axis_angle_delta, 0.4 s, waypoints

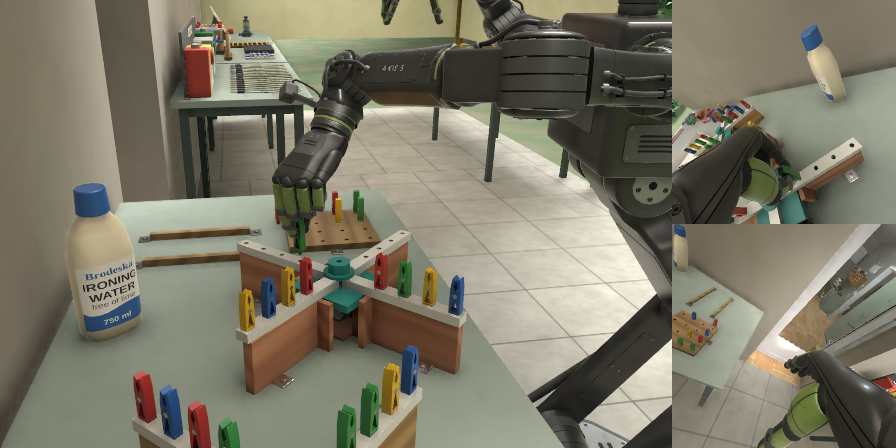R 353 -383 383, 0 0 -100, 100 0 0, 96, tips 15 -12 123, 21 106 124, 4 106 125, -13 107 122, -28 104 102. L 572 271 139, 1 0 -100, -57 -82 0, 0, tips 15 -36 124, 16 -56 125, 7 -45 63, -10 -43 56, -22 -42 51. Base. Camera 506 1062 464, 1 -93 -38, -100 -1 0

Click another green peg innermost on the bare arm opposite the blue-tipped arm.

right position: 0.0 -0.1 0.1; rotation: -0.77 -0.64 -0.03 0.2; thumb: 0.0 0.0 0.0
left position: -0.2 0.4 -0.8; rotation: 0.33 -0.25 0.91 4.3; gripper: 0.0; thumb: 0.3 -1.7 -0.6; index: 0.3 1.5 -0.7; middle: 0.0 0.0 0.1; ring: 0.0 0.0 0.0; little: 0.0 0.0 0.0
base: 0.0 0.0 0.0
